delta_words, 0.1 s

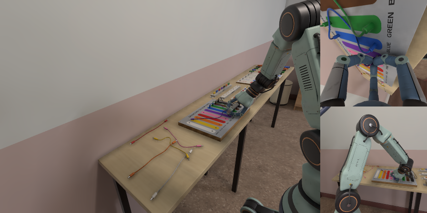R 344 456 806, -60 79 17, 11 29 -95, 4, tips 0 -11 133, 7 3 131, -10 6 133. Base. Camera 495, -4 42 91, 100 9 0

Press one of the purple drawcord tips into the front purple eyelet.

R right 1 tipright 1 close 4t500508494i499499500m507492493 B500500500
